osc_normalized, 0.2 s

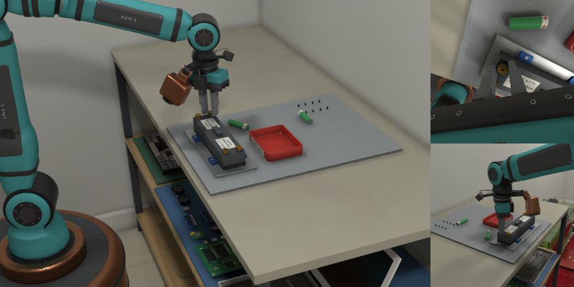R 593 -1 73, 1 0 -100, 81 -59 0, 22. Camera 541 -1786 898, 3 89 -46, 100 -7 -7

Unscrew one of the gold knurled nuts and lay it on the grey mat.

[0.002, 0.000, -0.002, 0.007, 0.007, -0.502, 0.61]
